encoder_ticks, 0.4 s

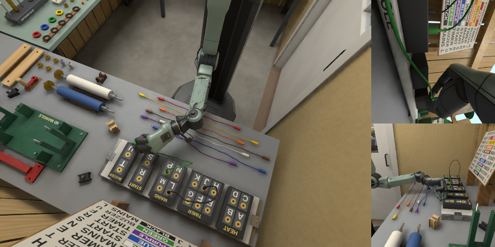R joints -18 4 95 -76 -55 26, 668 -33 73, 36 -80 -47, 87 12 47, 2, tips 19 39 149, 22 69 150, 8 53 84, -14 49 75. Torso joints 606. Base. Camera 789 249 852, -36 -19 -91, -50 86 2
1845,2098,3133,1179,1423,2341,2,19,39,149,22,69,150,8,53,84,-14,49,75,606,0,0,2048

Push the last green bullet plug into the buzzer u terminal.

1846,2100,3129,1180,1423,2344,0,20,43,148,22,66,150,8,53,86,-14,48,76,605,0,0,2048
